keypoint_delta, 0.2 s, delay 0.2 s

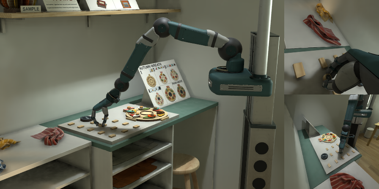R -217 625 1927, 0 100 0, -99 0 13, 15, tips 16 31 125, 23 62 125, 7 62 125. Base. Camera 676, 0 24 97, 100 0 0

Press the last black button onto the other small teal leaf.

R500492500485500502515500498t501507498i500497499m500496498 B500500500
